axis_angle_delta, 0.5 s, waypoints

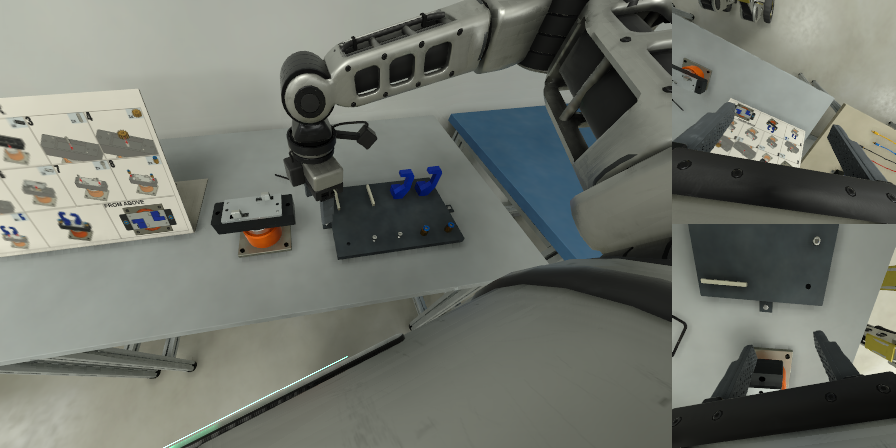R 384 -108 126, 0 0 -100, -100 -7 0, 68. L 325 393 495, 0 0 -100, 0 100 0, 110. Base. Head -23 54. Camera 107 -28 458, 54 -23 -81, -39 -92 0

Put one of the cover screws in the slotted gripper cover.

right position: -5.9 -10.0 -5.4; rotation: 0.00 0.00 1.00 25.4
left position: 0.0 0.0 0.0; rotation: 0.98 -0.19 0.07 0.1
head: 0.2 -0.1
